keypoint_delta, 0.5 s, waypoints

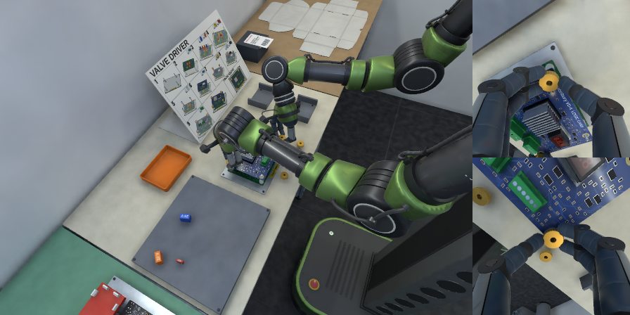R 120 717 593, 0 100 0, -46 0 89, 16, tips 0 -17 145, 12 16 147, -12 16 147. L -54 717 506, 0 100 0, -48 0 88, 15, tips 0 16 145, 12 -15 146, -12 -16 147. Base. Camera 766, -4 81 58, 100 5 0

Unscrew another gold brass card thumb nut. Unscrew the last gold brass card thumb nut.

R499492498463501497535500510t500496500i500504500m500504500 L502492499535499511464499491t500505500i500495500m500495499 B500500500
